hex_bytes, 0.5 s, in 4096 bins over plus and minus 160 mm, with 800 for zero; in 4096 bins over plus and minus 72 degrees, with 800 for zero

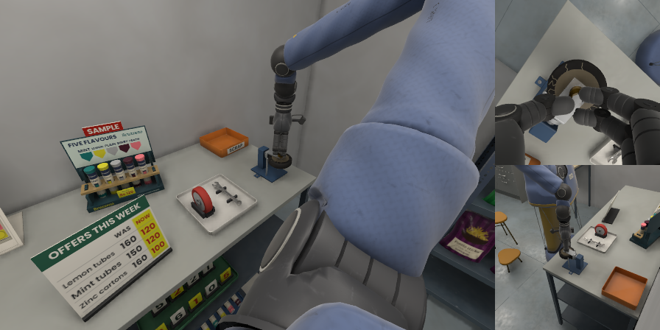R 133 447 755, 1 100 0, -19 0 -98, 1, tips 0 -15 159, 15 11 161, -15 6 158. Base. Head -62 34. Camera 579, 0 56 83, 100 0 0

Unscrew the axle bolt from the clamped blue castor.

8328427FF80480B1F9FFF800800800800800800800800800800800800800800
